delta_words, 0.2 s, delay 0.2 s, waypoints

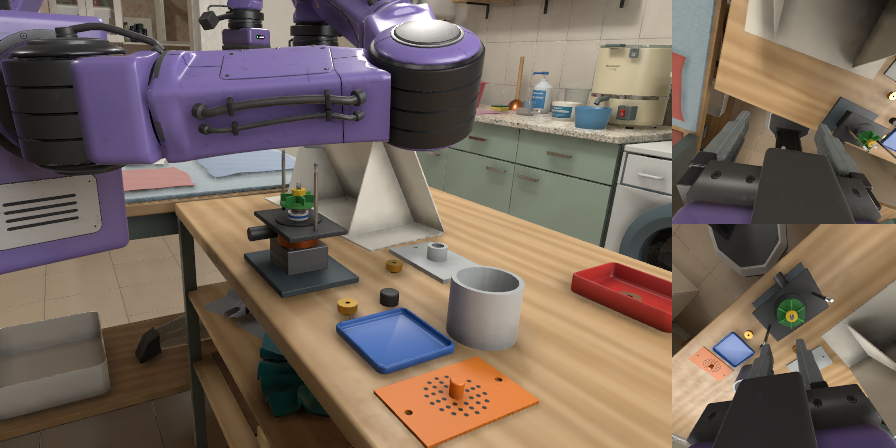R -29 107 737, 0 100 0, -4 0 100, 35. L -171 69 1007, 0 100 0, 68 0 -74, 94. Base. Camera 328, 1 31 95, 100 -2 0

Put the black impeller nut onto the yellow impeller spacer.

R right 82 down 54 near 63 ccw 45 open 5 L right 1 near 1 tipaway 0 B500500500
